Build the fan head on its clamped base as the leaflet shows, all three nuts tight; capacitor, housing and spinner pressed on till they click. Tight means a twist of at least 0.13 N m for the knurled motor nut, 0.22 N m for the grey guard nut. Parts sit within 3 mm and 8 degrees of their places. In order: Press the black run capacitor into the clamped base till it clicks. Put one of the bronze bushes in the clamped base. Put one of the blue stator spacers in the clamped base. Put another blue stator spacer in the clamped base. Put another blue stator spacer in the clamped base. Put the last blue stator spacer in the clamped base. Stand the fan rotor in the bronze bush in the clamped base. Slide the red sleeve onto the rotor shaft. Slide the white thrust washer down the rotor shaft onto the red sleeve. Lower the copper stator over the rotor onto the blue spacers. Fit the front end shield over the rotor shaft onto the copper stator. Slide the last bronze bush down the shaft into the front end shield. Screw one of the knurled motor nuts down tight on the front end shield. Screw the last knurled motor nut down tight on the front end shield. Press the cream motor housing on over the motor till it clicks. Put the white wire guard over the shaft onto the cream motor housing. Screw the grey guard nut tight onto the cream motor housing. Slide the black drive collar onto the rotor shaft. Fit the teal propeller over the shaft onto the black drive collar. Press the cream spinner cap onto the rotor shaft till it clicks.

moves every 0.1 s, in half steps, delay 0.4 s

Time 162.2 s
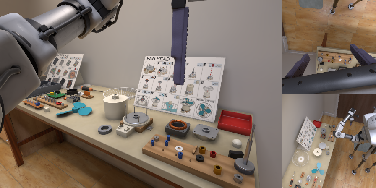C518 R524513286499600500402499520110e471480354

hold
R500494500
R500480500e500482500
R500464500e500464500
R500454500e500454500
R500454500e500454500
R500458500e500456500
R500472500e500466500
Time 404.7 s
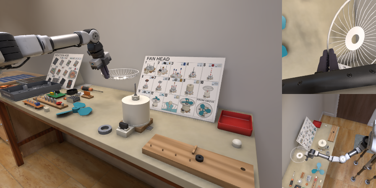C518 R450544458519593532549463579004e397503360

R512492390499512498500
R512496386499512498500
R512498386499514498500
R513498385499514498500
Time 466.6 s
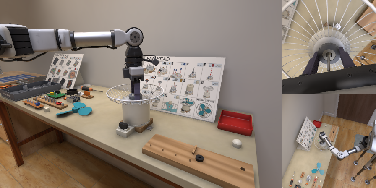C518 R491556395500600499517499401050e407499363

R500500500500606500500
R500500500500606500500
R501500502500608500500
R500500500500608500500
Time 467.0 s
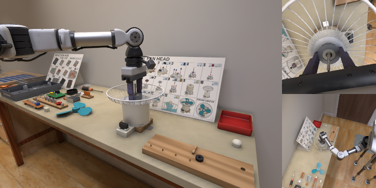C518 R491556395500600500442500418050e407500363

R500500500500606500500
R500498500502606499500e498508501
R500498500500606500500
R500500500500606500500
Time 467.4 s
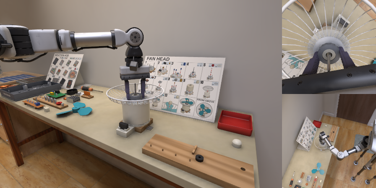C518 R491556395500600500401500484050e407499363

R500500500500598500500
R500498500500562500500
R500498500500524500500
hold
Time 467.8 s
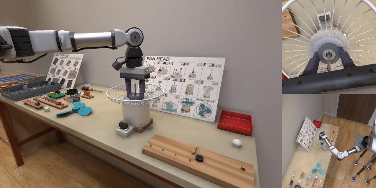C518 R491556395500600500419500558050e407500363

hold
hold
hold
hold
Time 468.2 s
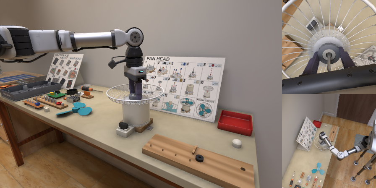C518 R491556395500600500454500589050e407500363

hold
hold
R500494500
R500492500
R500492500
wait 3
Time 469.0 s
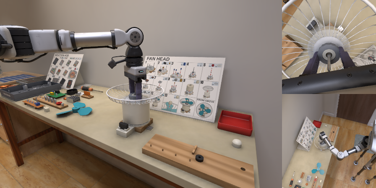C518 R491555395500600500454500589050e407500363

R500488500e499502498
R500480500
R500488500
R500502500
R499516498
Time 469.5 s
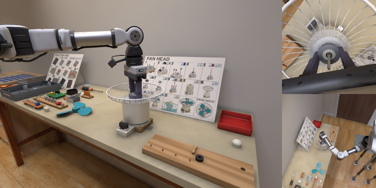C518 R491555395500600500454500589050e407499363

R500518500
R500518500
R502516499
R502520499
